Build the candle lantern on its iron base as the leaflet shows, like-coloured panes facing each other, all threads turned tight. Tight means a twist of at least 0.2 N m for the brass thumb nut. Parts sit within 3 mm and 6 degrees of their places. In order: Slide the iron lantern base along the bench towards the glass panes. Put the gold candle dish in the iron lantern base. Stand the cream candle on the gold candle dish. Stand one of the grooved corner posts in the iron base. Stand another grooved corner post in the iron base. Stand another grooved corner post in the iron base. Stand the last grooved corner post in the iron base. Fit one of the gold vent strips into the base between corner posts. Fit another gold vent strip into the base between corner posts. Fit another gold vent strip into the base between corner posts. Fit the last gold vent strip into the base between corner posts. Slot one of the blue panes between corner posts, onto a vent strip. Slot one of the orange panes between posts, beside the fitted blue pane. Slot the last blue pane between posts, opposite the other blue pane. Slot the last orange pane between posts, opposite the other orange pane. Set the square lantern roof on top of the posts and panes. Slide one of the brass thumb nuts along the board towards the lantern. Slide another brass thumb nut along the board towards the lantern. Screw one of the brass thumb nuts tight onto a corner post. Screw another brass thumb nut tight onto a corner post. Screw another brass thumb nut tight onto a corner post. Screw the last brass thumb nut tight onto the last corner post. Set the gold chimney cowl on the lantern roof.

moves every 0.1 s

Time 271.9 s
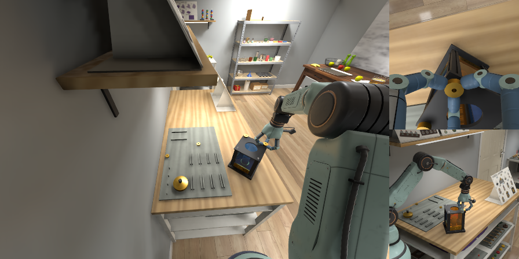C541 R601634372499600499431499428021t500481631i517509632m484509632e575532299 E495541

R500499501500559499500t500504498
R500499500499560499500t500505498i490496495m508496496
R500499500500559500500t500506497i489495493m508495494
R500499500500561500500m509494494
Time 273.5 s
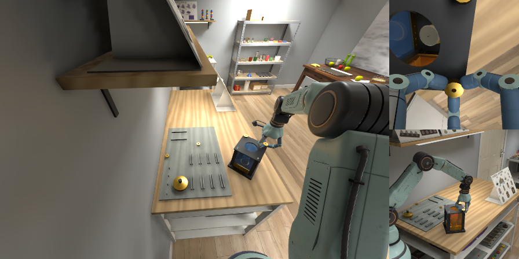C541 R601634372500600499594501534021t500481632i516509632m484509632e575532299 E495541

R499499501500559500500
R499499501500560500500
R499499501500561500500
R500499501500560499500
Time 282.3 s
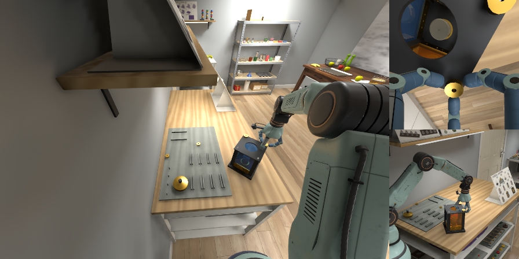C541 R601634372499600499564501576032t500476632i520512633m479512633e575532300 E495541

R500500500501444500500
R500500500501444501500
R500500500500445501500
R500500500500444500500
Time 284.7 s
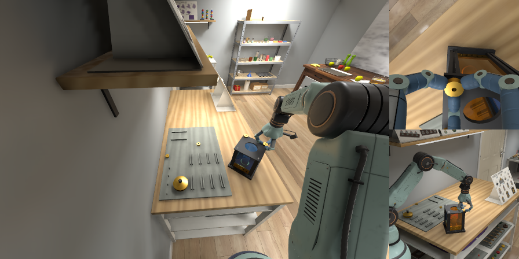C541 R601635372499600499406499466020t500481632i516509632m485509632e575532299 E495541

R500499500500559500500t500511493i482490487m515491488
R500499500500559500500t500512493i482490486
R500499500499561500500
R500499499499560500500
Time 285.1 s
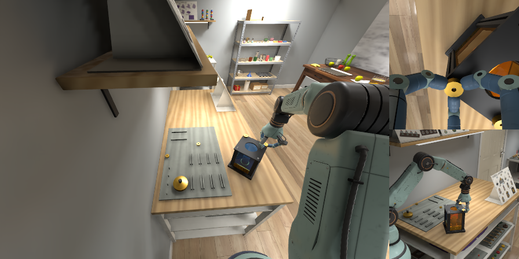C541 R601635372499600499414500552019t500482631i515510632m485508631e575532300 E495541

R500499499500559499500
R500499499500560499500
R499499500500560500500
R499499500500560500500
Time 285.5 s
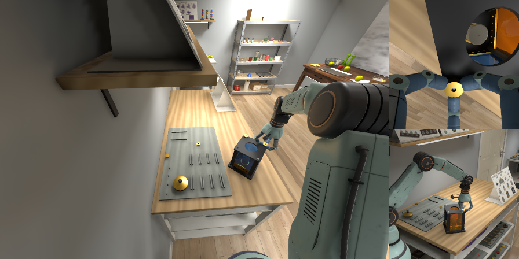C541 R601635372499600499487501599019t500482632i515510632m485508631e575532299 E495541

R499499500500561500500
R499499500500561500500
R499499500500559500500
R499499500500559499500
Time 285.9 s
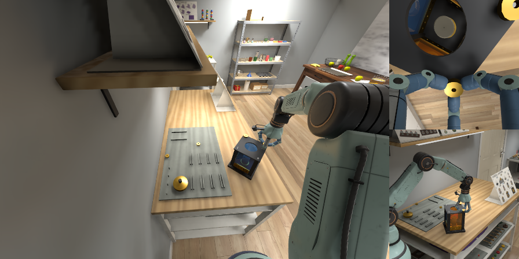C541 R601635372499600499570501572019t500482632i515510632m485508631e575532300 E495541

R499499500500550499500
R499499500500541500500
R499498501500536500500
R499499501500536500500
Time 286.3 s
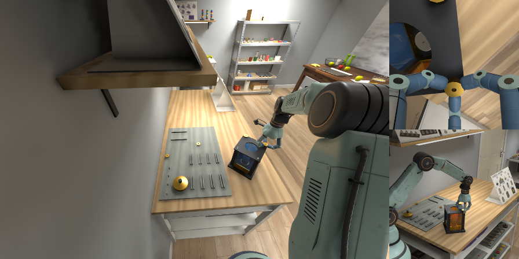C541 R601635372499600499598501518019t500482632i516509632m486509631e575532299 E495541

R499499501500536500500
R499498501500533500500
R499499501500521499500t500512492i481492487m513488489
R499499501500508499500
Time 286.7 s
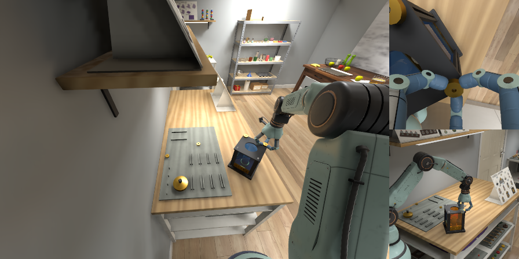C541 R601635372500600499598500480019t500482631i516507632m487512631e575532299 E495541

hold
Ri480495487m512485488
R499499500500502500500
R499499500500512500500
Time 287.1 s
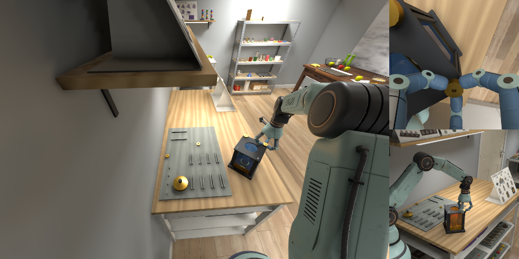C541 R601635372500600499597500476019t500482631i516507632m487512632e575532299 E495541

R499498500500524500500
R499498500500530500500i479496487m512484488
R499499500500529500500
R499499500500518500500i479498487m511482488
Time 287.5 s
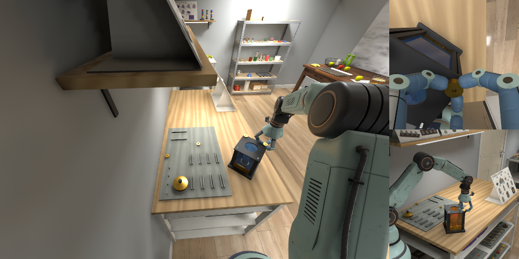C541 R601635372499600499581500441019t500482631i516506632m487512632e575532299 E495541

R499499500500508500500
hold
Ri479499487m510481488
R499498500t500509494i484496490m510487491
Rt500503498i494500497m503495497
R499497500t500499500i501500500m499500500
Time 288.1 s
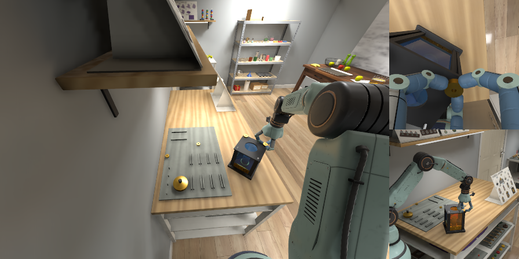C541 R601635372499600499579500438020t500482631i517506632m487513632e575532299 E495541

Rt500497500i502502500m497501500
R499496500t500495500i503503500m496501500
R498488501500498500500t500493501i504505500m493500500
R495480502500494500500t500495501i505506500m492500500
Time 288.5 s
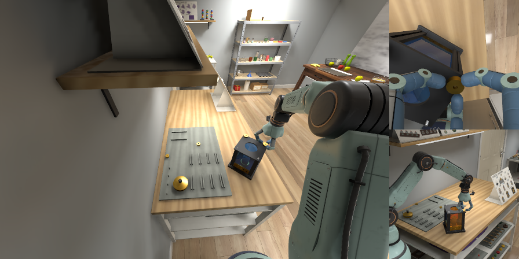C541 R601632372499600499579500439029t500477632i520509633m483514632e575531299 E495541

R483481507500482500500t500496501
R471486512500469500500i502503500m496500500
R464494515500462500500
R463500516500460500500
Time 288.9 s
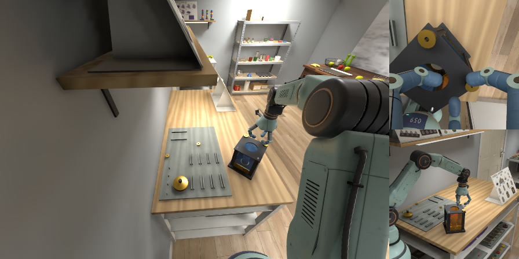C541 R590626376500600499597500475038t500473633i524514633m477514632e570530299 E495541

R463505516500460500500m500499500
R463507516500460501500
R463508516500460501500
R463509516501460501500
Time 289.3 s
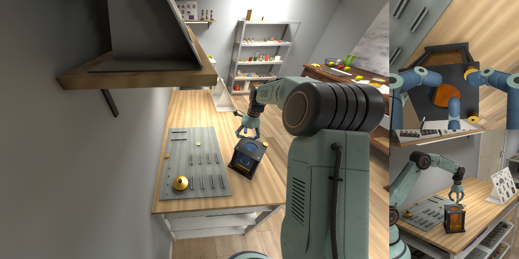C541 R574628383500600499594501534038t500473633i524514633m477513632e564533304 E495541

R462510515501460501500
R463511515501460500500
R463512516500460500500
R463513516500460500500
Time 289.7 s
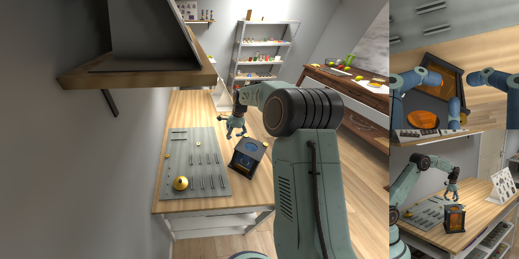C541 R558633390500600499557501582038t500473633i524514633m477513632e557539309 E495541

R462514516501460501500
R463514516501460501500
R463515515500460500500
R463517515500460500500
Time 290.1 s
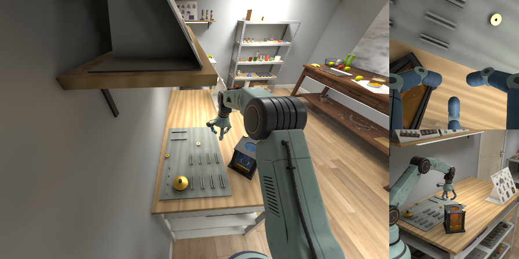C541 R541639397500600499500501600038t500473633i524514633m477513632e549547316 E495541

R463518516501460501500
R463519516501460501500
R463521516501460500500
R462524516501460500500
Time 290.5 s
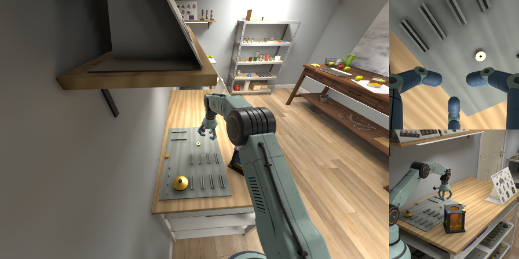C541 R525648404500600500443500582038t500473633i524514633m477513632e541559322 E495541

R465527515501463500500
R470529513500467500500
R480527509500478500500
R489522504501489501500
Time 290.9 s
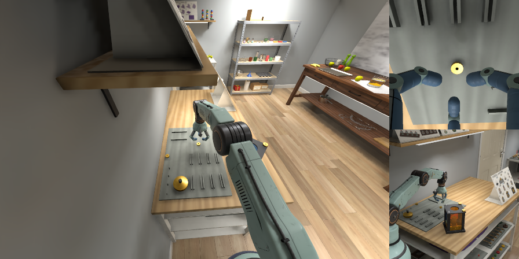C541 R512659409500600499412501547038t500473633i524514633m477513632e534577328 E495541

R496512501501496501500
hold
hold
R500500501
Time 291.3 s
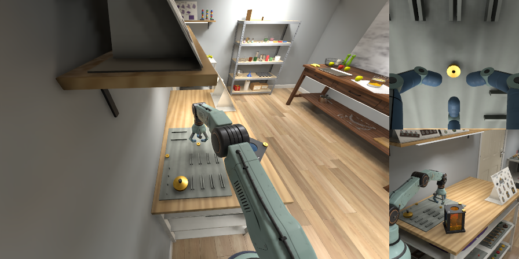C541 R511663409500600500410500544038t500473633i524514633m477513632e534578328 E495541

hold
hold
R500507499
R501515499t500505500i495497500m504498500
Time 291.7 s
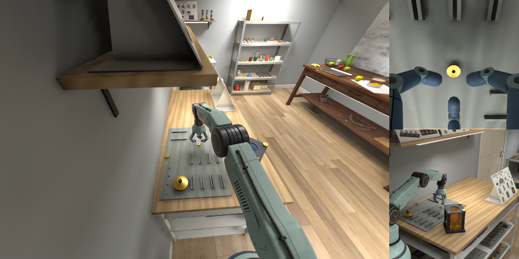C541 R511663409499600500410500544038t500473633i524514633m477513632e534579328 E495541

R501522500
R501524500t500505500m504498500
R500521500t500503500i495497500m504498500
R500515500t500503500i495497500m504498500
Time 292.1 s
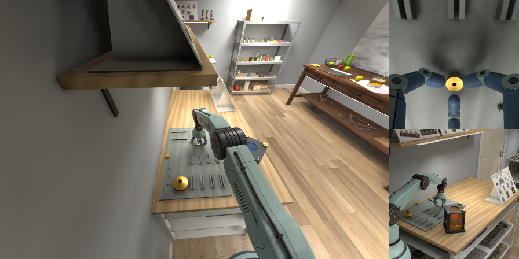C541 R511673409500600500410500544027t500478633i519511633m481511632e534584329 E495541

R500508500t500503500i495497500m504498500
R500503500t500503500i500500499m504497500
Rt500500499i498499498m502499499
R500499500t500503497i493496495m506497496
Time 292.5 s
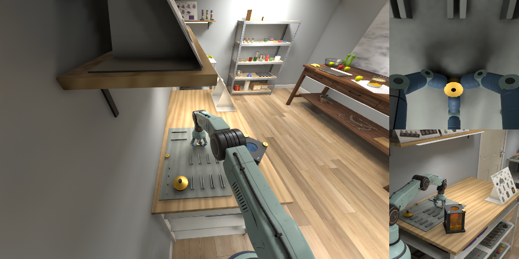C541 R511675409500600500410500544023t500480633i517510633m483510633e534585330 E495541

R500490499500499499500t500506495i489494493m509495493
R502478498500497499500t500506496i490495494
R511467490500488500500t500504498i493496496m506496496
R521463481500478500500
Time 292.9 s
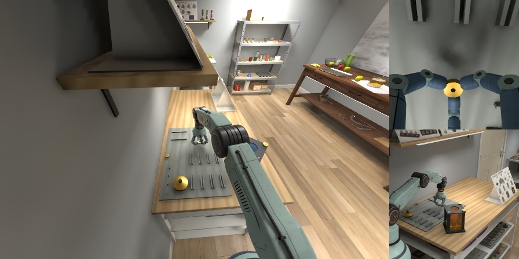C541 R514667407500600500407500537021t500481631i515509632m484509631e535576327 E495541

R530461474500469500500i493496496m507496497
R535462469499464500500t500505497i491495495m508496496
R536465467499462500500t500506497m509496495
R537467467499460499500t500507496i490494494m510495494
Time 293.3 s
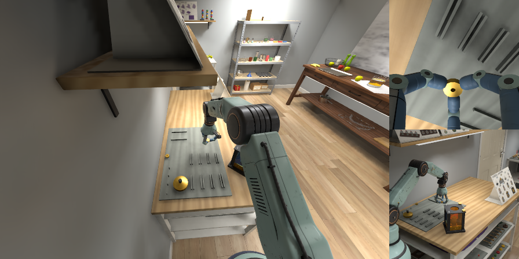C541 R527651395499600501401500487021t500480632i515508632m484509632e543551317 E495541

R538468466499459499500
R537470466499460500500m509495494
R537472467499460500500
R538473467499460499500
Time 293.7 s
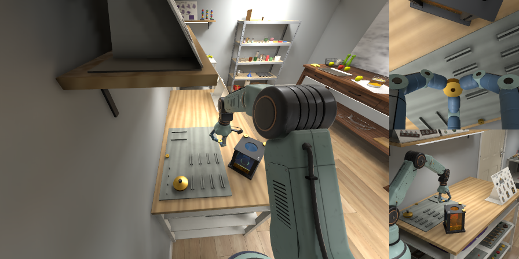C541 R544638380499600501427500432020t500480632i515508632m484509631e551533304 E496541

R535477469499463499500
R532481472499466499500
R525487478499473499500
R518493485499481500500
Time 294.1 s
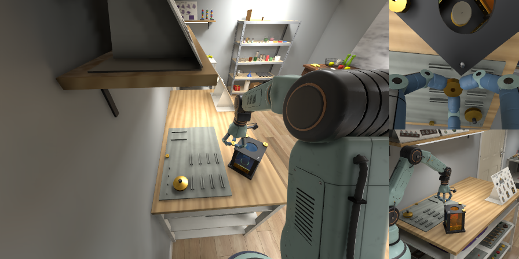C541 R557629368500600500468500405020t500480632i515508632m484509631e557524292 E495541

R509498493499490500500
R503500498t500505497i492495495m507496496
Rt500504498i493496497m506497497
hold
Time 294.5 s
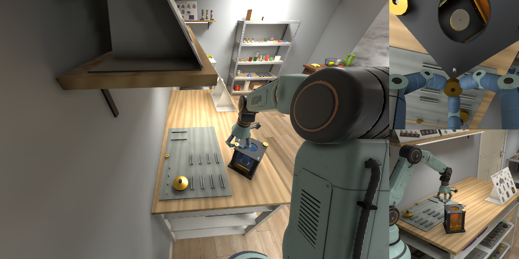C541 R560629366500600500476499403021t500480632i515508632m484509632e558523291 E495541

R501500500i493496496
R504502501
R508504501
R508505501499500499500
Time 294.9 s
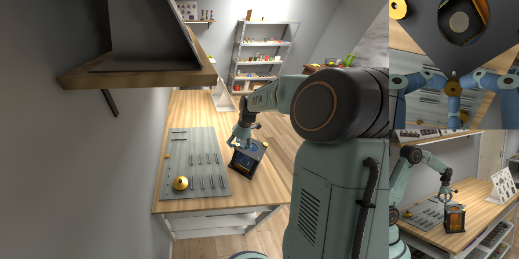C541 R561630366500600499476499403021t500480632i515508633m484509632e558524291 E495541

R505506501
R502506501
R501505500
R500505499
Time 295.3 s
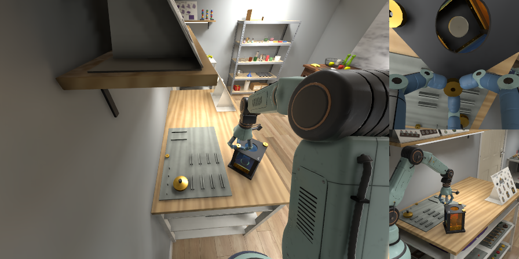C541 R563632367501600499476499403021t500480632i515508633m484509632e559525293 E495541

R500505500501504500500
R499503500501525500500
R500501500500548500500
R500501500500558500500t500505497i491496495m506495496
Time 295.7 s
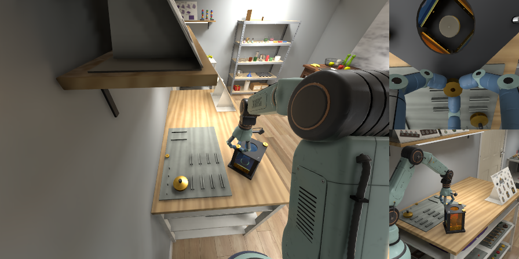C541 R563633367500600499452500412021t500480632i516508632m485509632e559525293 E495541

R500501500500559499500t500506497i490496494m507494495
R500501500500559499500t500507496i489495493m508493494
R501501500500560500500
R501500500501561500500i490495494m509494494
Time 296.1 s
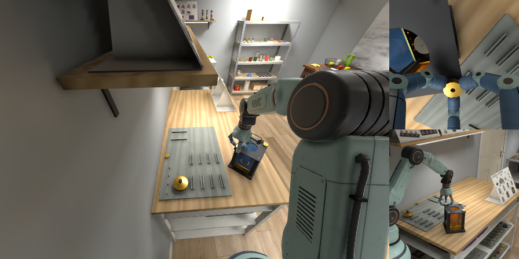C541 R563634367500600499400500493020t500480632i515508632m484509632e559525293 E495541

R501500500501561500500
R501500499500560500500
R501500499500560500500
R501500499500560500500
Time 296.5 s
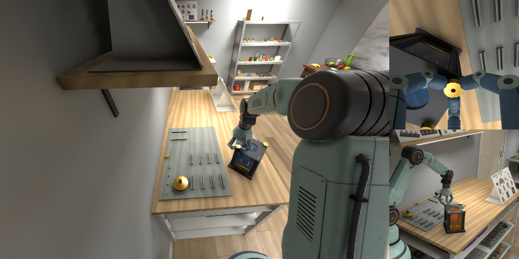C541 R562634367500600499432501574020t500481631i515509632m484509632e559525293 E495541

R501500499500560500500
R501500498500560500500
R501500498500560499500
R501500498500560499500
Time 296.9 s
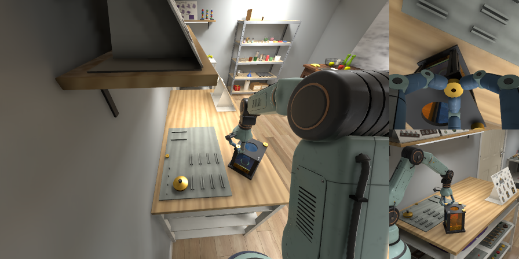C541 R563634367500600499505501600020t500481631i515509632m484509632e559525293 E495541

R500500498500560500500
R500500498501560500500
R500500498501560500500
R500500498500560500500
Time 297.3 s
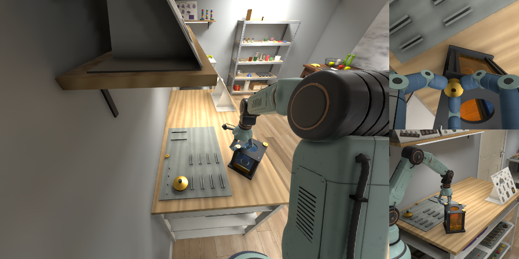C541 R563634367500600499587500549020t500481631i515509632m485509632e558525293 E495541

R500500498500560500500
R499500498500559499500
R499500498500560499500
R499500499500560500500
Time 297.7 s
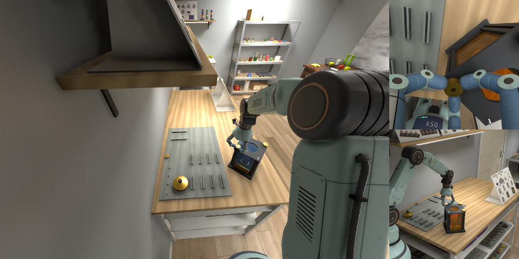C541 R563634367501600499592499462020t500481631i515508632m485509631e558525293 E495541

R499500499501560500500
R499500499501560499500
R499500499500555499500
R499500500500535500500
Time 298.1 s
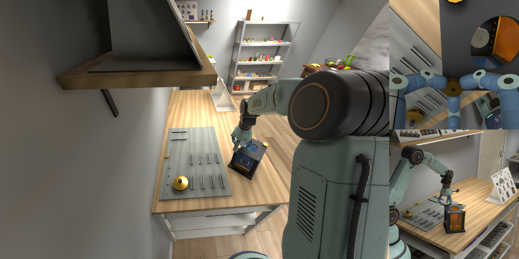C541 R563634367501600499530499405020t500480632i515508632m485509631e559525293 E495541

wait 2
R499500500500500500500t500505498i491495495m506495496
Rt500504499i493496496m505496497
Rt500503498i494497496m504496497
R500500500500498500500t500501499i498499499m502499499
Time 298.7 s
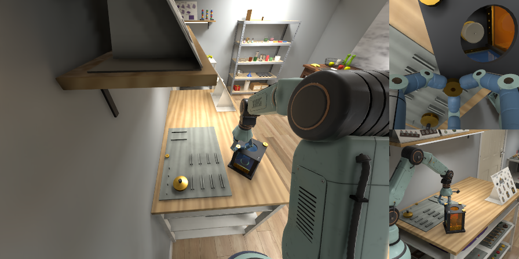C541 R563634367500600499519499402021t500480632i516508632m485509632e558525293 E495541

R500500500500493500500t500499499i500501500m499500500
R499500500500473500500t500497500i502502500m498502500
R499500500500451500500t500497500i503502500m497502500
R500501500499442500500t500497500
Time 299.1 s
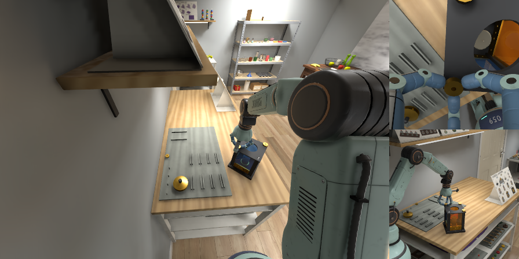C541 R563634367500600499555499417026t500477632i518511633m483510632e558525293 E495541

R500500500499440500500t500499500
R500500501500440501500i502500500
R500500502500439501500i502501500m499501500
R501500501500440500500
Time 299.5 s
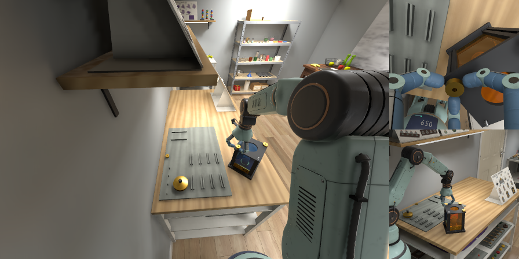C541 R563634367500600499600500491030t500476632i520511633m481511632e559525294 E495541

R500500500500440500500
R500500500499440501500t500500501m499500501
R500500500499439501500
R500500500500439500500
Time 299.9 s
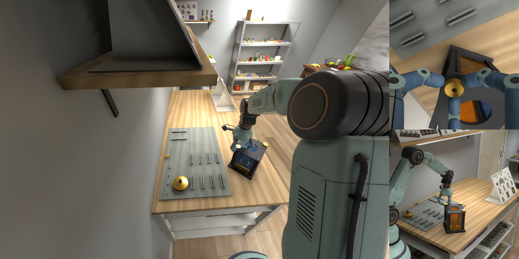C541 R563634367500600499568501573031t500476633i521512633m480512633e559525294 E495541

R500500500500441500500
R500500500500440500500
R500500500499440500500
R500500500499441500500
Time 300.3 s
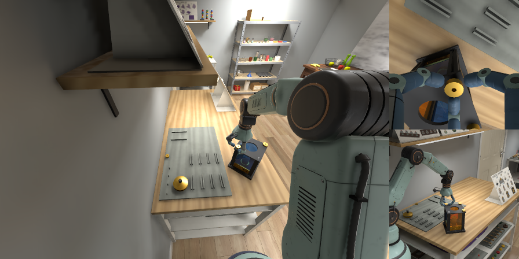C541 R563634367501600499485501599032t500476633i521512633m479512633e558525293 E495541

R500501500500441501500
R500500500500440501500
R500500500500441500500
R500500500500440500500
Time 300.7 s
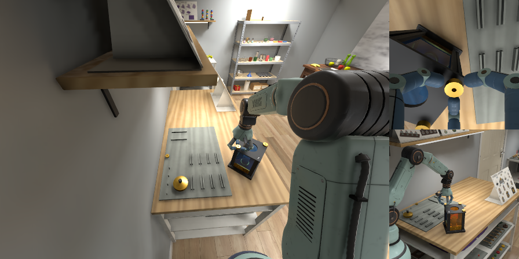C541 R563634367500600499414500550032t500476633i521512633m479512633e559525293 E495541

R500500500499440500500
R500500500499440500500
R500500500500440500500
R500500500500440500500
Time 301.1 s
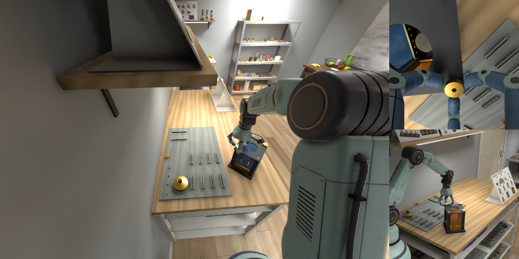C541 R563634367500600499407500464032t500476633i521512633m479512633e559525294 E495541

R500500500500440500500t500505500i495498500m505497500
R500500500500441501500
R500500500500444501500t500505500
R500500500500465500500t500504500i496497500m505497500
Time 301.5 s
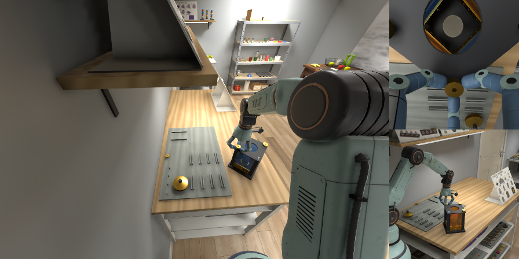C541 R563634367500600499468499405024t500480633i517510633m483509633e559525293 E495541

Rt500500498i498498498m504499497
R500500500500498500500t500503496i494495495m508497494
Rt500506495i490493492m511495491
Rt500507496m511495493
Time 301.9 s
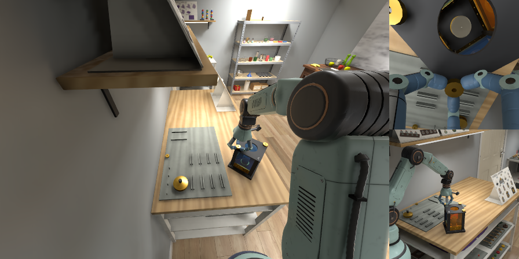C541 R563634367500600499480499402021t500481631i516510632m484508632e559525294 E495541

R500499500500505500500
R500499500500525500500t500503498i494496496m507497496
R501499500500547500500
R501499500500558500500t500504498i493496496m507496496
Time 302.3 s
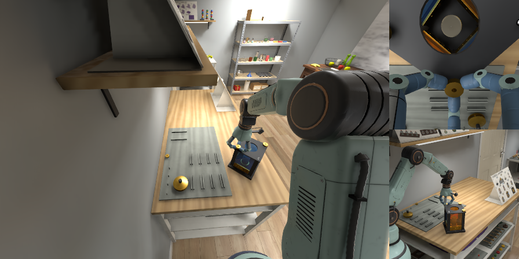C541 R563634367500600499446499416021t500481631i516509632m485509632e559525294 E495541

R500499500500561499500t500505498i492496495m508495495
R500499500500561499500t500506497i490495494m509494494
R500499500500561500500m510494494
R501499500500560500500
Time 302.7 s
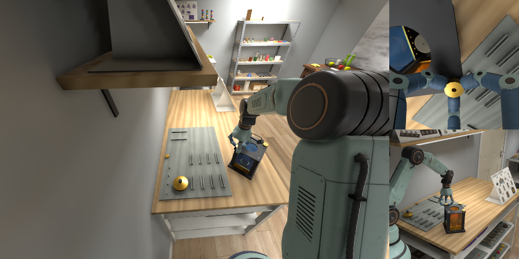C541 R563634367500600499401500490021t500481632i516509632m485509632e559525294 E495541

R501499500500560500500
R500499500500560499500
R500499499500561499500
R500499499501560500500
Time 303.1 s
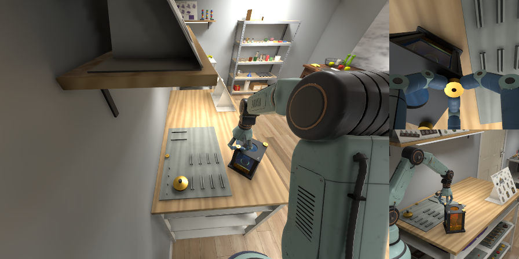C541 R563634367501600499430501571021t500481632i516509632m485509632e558525294 E495541

R500499500501561500500
R500499500500561500500
R500499500500561500500
R500499500500560499500
